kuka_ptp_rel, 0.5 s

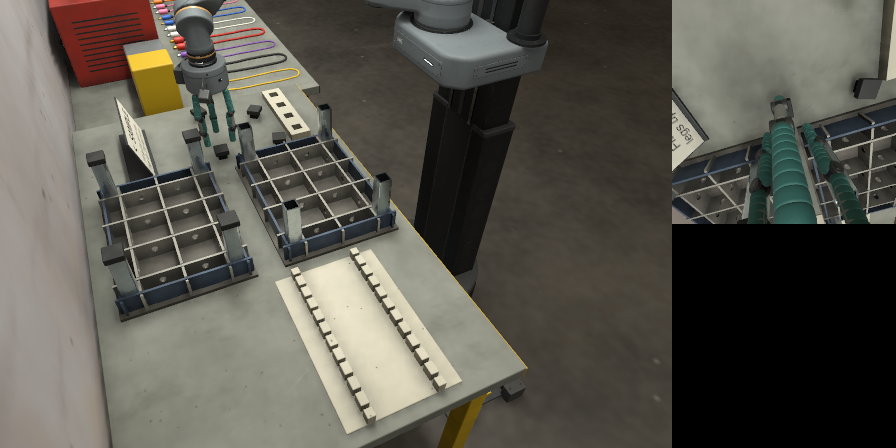R joints 45 -48 63 70 -15 55 52, 633 -93 73, -1 0 -100, -90 -44 1, 58. Torso joints 876. Base. Camera 808 994 783, -30 -65 -70, -91 42 0

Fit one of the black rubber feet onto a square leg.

PTP_REL {A1 -0.11, A2 0.19, A3 1.11, A4 -0.28, A5 0.29, A6 -0.99, A7 0.21}
